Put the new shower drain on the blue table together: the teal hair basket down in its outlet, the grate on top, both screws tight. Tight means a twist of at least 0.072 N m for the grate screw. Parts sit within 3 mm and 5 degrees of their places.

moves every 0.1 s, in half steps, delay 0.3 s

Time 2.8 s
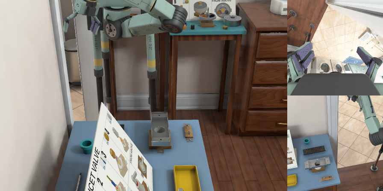C530 R433640622464593507422474442120e531630628

hold
B503503500
B511511500
B521520500
B528528500
B532532500
B532532500
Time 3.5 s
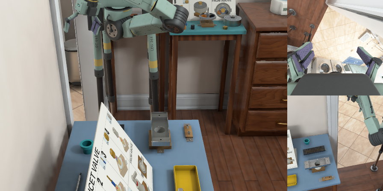C530 R436640618464593507422474442120e535630624

B527526500
B518518500
hold
hold
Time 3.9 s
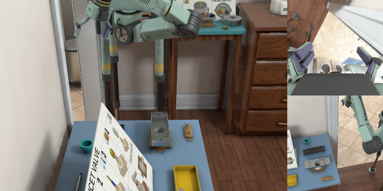C530 R449640603464593507423474442120e547630610

hold
hold
hold
hold
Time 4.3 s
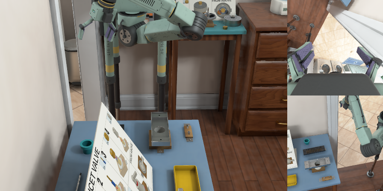C530 R450640602464593507422474442120e549630608

hold
R497508478487498497460
R496518454472494494460
R494528428457486493460
R491534406447478493460
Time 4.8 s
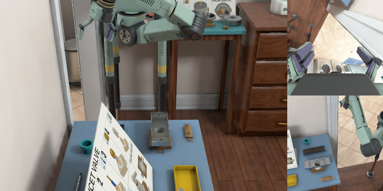C530 R450640601464593506423474442120e549630608

R492540389448472495460
R493542385453466500466e501480514
R494544382464458506500e497484507
R495542384474454514500e488510482
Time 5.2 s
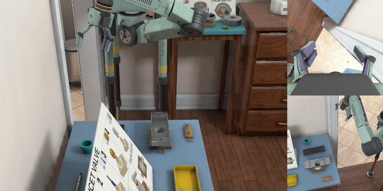C530 R449647585471592473427461444098e549626610

R495544386489448523500e481540459
R495548384503442530500
R496552390513444530500
R497554392520446526500
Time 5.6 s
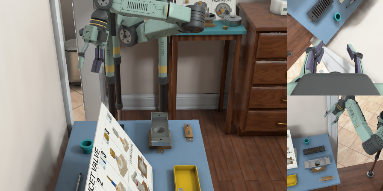C530 R448656560479582446448444435069e547628607

R499562394533452517500e446524449
R499566402542462505500
R499568414550476493500
R500572426556488485500e390516438
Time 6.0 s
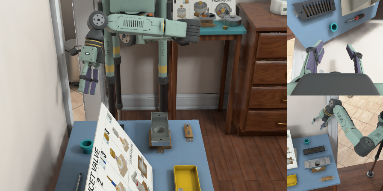C530 R448667537484585449489447416069e539635597

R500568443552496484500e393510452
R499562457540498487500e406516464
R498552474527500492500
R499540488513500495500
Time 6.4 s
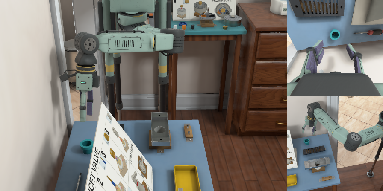C530 R448682520495598483501483401069e518638584

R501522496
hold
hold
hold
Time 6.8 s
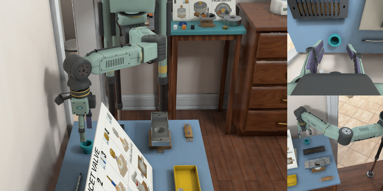C530 R448692515500600501501501400069e508643581

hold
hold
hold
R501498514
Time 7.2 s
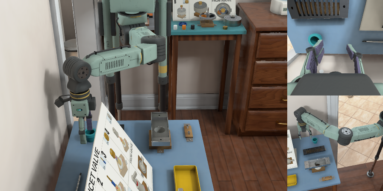C530 R448692515501600500501500400069e509643581

R503496530
R503496551500500502500
R504498563
R505506558e540496514
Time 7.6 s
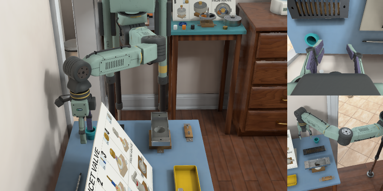C530 R448692517501600500501500400069e511642581

R504510546
R502514528
R499516513
R499512504
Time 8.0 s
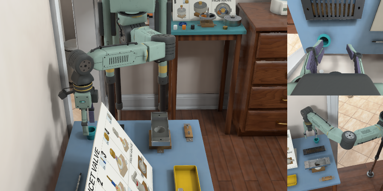C530 R449692529500600499501499400069e520642585

hold
hold
hold
hold
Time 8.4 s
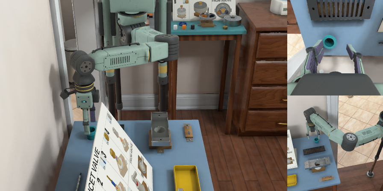C530 R449695532500600500501500400069e521643585

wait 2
R502504508
R504510518
R503516522
R503522522
R502526516
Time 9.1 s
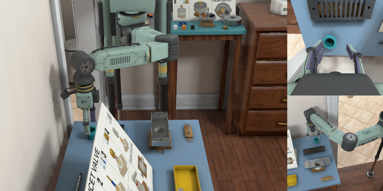C530 R449695533500600500501500400069e523644585

R501524506
R500516500
R500512500
R500506500
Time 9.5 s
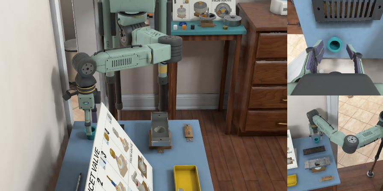C530 R449700537500600500501500400069e525646586

hold
hold
R500500500500500500471
hold
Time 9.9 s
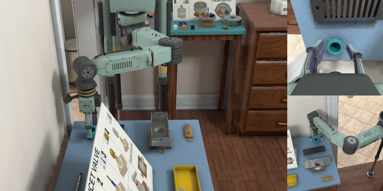C530 R449702536500600500501500400069e525647586

hold
hold
hold
hold
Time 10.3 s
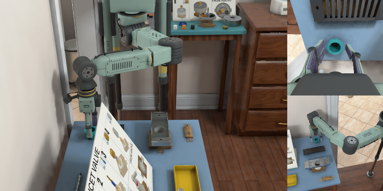C530 R449702536500600500501500400055e525647586

hold
hold
R500500500500500500490
hold
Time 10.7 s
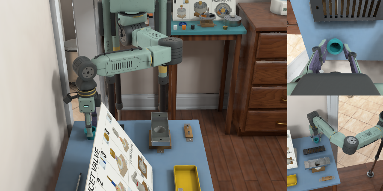C530 R449702536500600500501500400047e525647586

hold
hold
hold
R502480500498500498500e501480504
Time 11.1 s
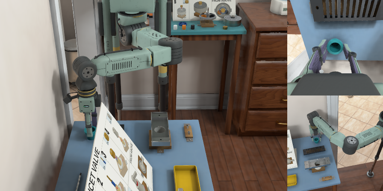C530 R449702536500600500501500400047e525647586

R505456497492500500500
R519430492479500505500
R534418488464500506500
R551416481446500508500e583458561
R565424477437500510500e597468577
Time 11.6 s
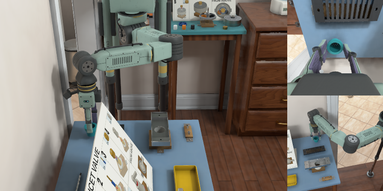C530 R451694536499600493501493400047e528642588

R579436476440500507500e601488584
R591444476451500503500e586496581
R599460476472500496500e565498570
R608474478492498492500e547498557
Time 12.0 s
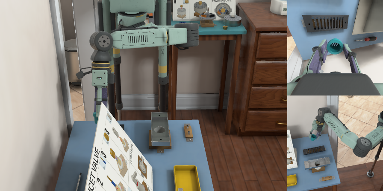C530 R465677531494588452503453412047e547636603

R613492485516498490500e529498539
R611506492537498490500e512498516
R602520500552498493500e494496493
R593528506563500496500e480498476
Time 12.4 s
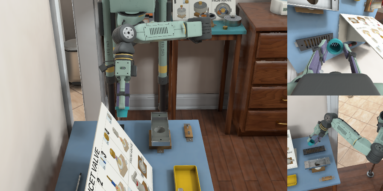C530 R487672528498584446501446416047e558636616

R575530508559500499500e474502467
R557528508547500500500e474504467
R538526506533500499500
R523522503520500498500
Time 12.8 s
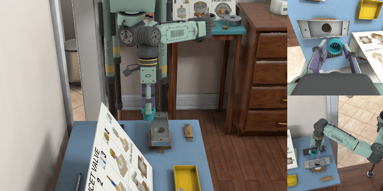C530 R507676528500599483500483401047e555636613

R509512502510500498500
R502504502
hold
hold
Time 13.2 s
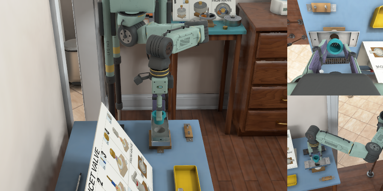C530 R513681529500600500500500400047e552637609

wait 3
R500508500
R502516502
R504526501
R504530501
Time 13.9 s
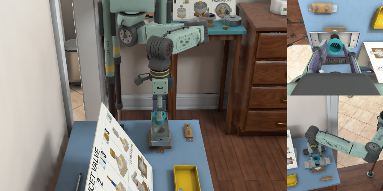C530 R513681529500600500500500400047e552638609

R502532502
R500530502
R500530500
R500530500
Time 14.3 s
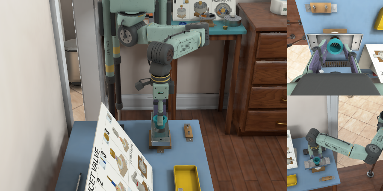C530 R513687530500600500500500400047e554641609

R500526500e505508505
R500522500e502504502
R500514500
R500510500
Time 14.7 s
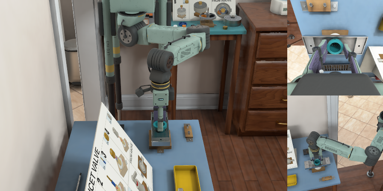C530 R513693530500600500500500400047e555644609

hold
hold
R500502500500500500525
hold
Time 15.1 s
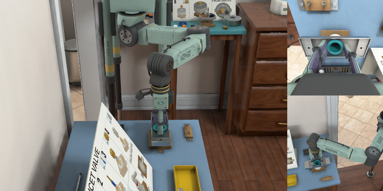C530 R513696530500600500500500400047e555645609

hold
hold
hold
hold
